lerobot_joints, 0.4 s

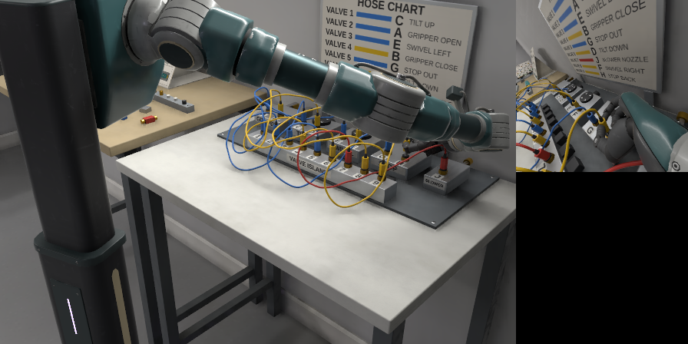R joints 33 67 -47 45 -30 75 142, 488 -451 75, -12 82 -56, 99 13 -2, 1, tips 18 36 105, 18 58 107, 7 45 62, -10 43 56, -23 42 51. Torso joints 762. Base. Camera -656 -643 600, 79 39 -46, 43 -90 -2
{"j1.pos": 33.4, "j2.pos": 66.5, "j3.pos": -46.9, "j4.pos": 45.3, "j5.pos": -30.5, "j6.pos": 74.7, "j7.pos": 142.2, "grip.pos": 1, "thumb_x.pos": 18.5, "thumb_y.pos": 35.9, "thumb_z.pos": 105.3, "index_x.pos": 18.3, "index_y.pos": 58.2, "index_z.pos": 107.4, "middle_x.pos": 6.7, "middle_y.pos": 44.7, "middle_z.pos": 62.1, "ring_x.pos": -10.3, "ring_y.pos": 43.4, "ring_z.pos": 55.9, "little_x.pos": -22.6, "little_y.pos": 41.6, "little_z.pos": 50.9, "t1.pos": 762.3, "forward.pos": 0.0, "left.pos": 0.0, "turn_left.pos": 0.0}

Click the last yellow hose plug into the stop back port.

{"j1.pos": 33.2, "j2.pos": 66.8, "j3.pos": -46.9, "j4.pos": 46.0, "j5.pos": -30.3, "j6.pos": 74.4, "j7.pos": 142.4, "grip.pos": 0, "thumb_x.pos": 19.1, "thumb_y.pos": 46.8, "thumb_z.pos": 100.3, "index_x.pos": 20.4, "index_y.pos": 46.6, "index_z.pos": 101.1, "middle_x.pos": 6.6, "middle_y.pos": 44.7, "middle_z.pos": 62.2, "ring_x.pos": -10.7, "ring_y.pos": 43.9, "ring_z.pos": 55.5, "little_x.pos": -22.3, "little_y.pos": 41.5, "little_z.pos": 51.0, "t1.pos": 762.4, "forward.pos": 0.0, "left.pos": 0.0, "turn_left.pos": 0.0}
